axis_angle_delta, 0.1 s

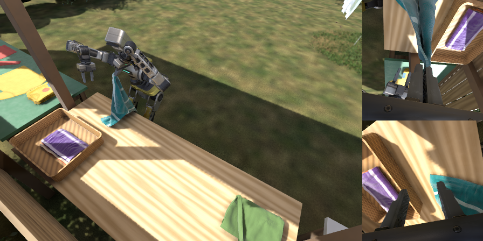R 376 -125 1085, 29 10 -95, -94 23 -26, 45. L 359 189 1259, 24 -48 -85, 97 9 22, 3. Base. Camera 977 999 1936, -58 -31 -75, -53 85 6

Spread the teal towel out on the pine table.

right position: 0.0 0.0 0.0
left position: 0.2 0.4 2.0; rotation: 0.21 -0.62 -0.76 8.5; gripper: 0.4
base: 0.0 0.0 0.0
